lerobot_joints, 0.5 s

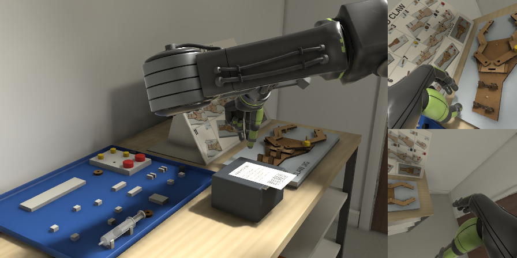R joints 115 46 -76 128 -93 99 -100, 380 -138 362, 0 0 -100, 100 0 0, 96, tips 15 -12 123, 21 106 124, 4 106 125, -13 107 122, -28 104 102. L joints 47 73 -66 129 35 -58 60, 428 265 83, 7 -2 -100, -99 10 -8, 24, tips 15 -27 124, 23 -66 125, 6 -67 125, -10 -40 66, -21 -39 60. Torso joints 417. Base. Camera -465 675 450, 90 -28 -33, -29 -96 0
{"right_j1.pos": 115.3, "right_j2.pos": 46.4, "right_j3.pos": -75.7, "right_j4.pos": 128.0, "right_j5.pos": -92.8, "right_j6.pos": 99.4, "right_j7.pos": -99.7, "right_grip.pos": 100, "right_thumb_x.pos": 15.0, "right_thumb_y.pos": -12.0, "right_thumb_z.pos": 123.1, "right_index_x.pos": 21.1, "right_index_y.pos": 105.6, "right_index_z.pos": 124.2, "right_middle_x.pos": 4.0, "right_middle_y.pos": 106.3, "right_middle_z.pos": 125.3, "right_ring_x.pos": -12.5, "right_ring_y.pos": 106.7, "right_ring_z.pos": 121.6, "right_little_x.pos": -28.1, "right_little_y.pos": 104.4, "right_little_z.pos": 102.2, "left_j1.pos": 46.9, "left_j2.pos": 73.5, "left_j3.pos": -65.5, "left_j4.pos": 128.9, "left_j5.pos": 35.4, "left_j6.pos": -58.1, "left_j7.pos": 60.2, "left_grip.pos": 25, "left_thumb_x.pos": 15.0, "left_thumb_y.pos": -27.1, "left_thumb_z.pos": 124.2, "left_index_x.pos": 23.3, "left_index_y.pos": -66.4, "left_index_z.pos": 125.0, "left_middle_x.pos": 6.0, "left_middle_y.pos": -66.8, "left_middle_z.pos": 124.8, "left_ring_x.pos": -9.8, "left_ring_y.pos": -40.2, "left_ring_z.pos": 66.3, "left_little_x.pos": -21.5, "left_little_y.pos": -38.8, "left_little_z.pos": 59.8, "t1.pos": 417.3, "forward.pos": 0.0, "left.pos": 0.0, "turn_left.pos": 0.0}

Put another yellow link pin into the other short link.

{"right_j1.pos": 115.3, "right_j2.pos": 46.4, "right_j3.pos": -75.8, "right_j4.pos": 127.9, "right_j5.pos": -92.9, "right_j6.pos": 99.4, "right_j7.pos": -99.7, "right_grip.pos": 100, "right_thumb_x.pos": 14.9, "right_thumb_y.pos": -12.0, "right_thumb_z.pos": 123.1, "right_index_x.pos": 21.1, "right_index_y.pos": 105.6, "right_index_z.pos": 124.3, "right_middle_x.pos": 3.9, "right_middle_y.pos": 106.3, "right_middle_z.pos": 125.3, "right_ring_x.pos": -12.6, "right_ring_y.pos": 106.7, "right_ring_z.pos": 121.6, "right_little_x.pos": -28.2, "right_little_y.pos": 104.3, "right_little_z.pos": 102.2, "left_j1.pos": 44.6, "left_j2.pos": 86.0, "left_j3.pos": -64.0, "left_j4.pos": 117.6, "left_j5.pos": 47.1, "left_j6.pos": -42.1, "left_j7.pos": 49.9, "left_grip.pos": 26, "left_thumb_x.pos": 15.1, "left_thumb_y.pos": -27.1, "left_thumb_z.pos": 124.2, "left_index_x.pos": 23.3, "left_index_y.pos": -66.3, "left_index_z.pos": 125.0, "left_middle_x.pos": 5.9, "left_middle_y.pos": -66.5, "left_middle_z.pos": 124.8, "left_ring_x.pos": -9.8, "left_ring_y.pos": -39.8, "left_ring_z.pos": 66.1, "left_little_x.pos": -21.3, "left_little_y.pos": -38.7, "left_little_z.pos": 59.8, "t1.pos": 417.3, "forward.pos": 0.0, "left.pos": 0.1, "turn_left.pos": 0.0}
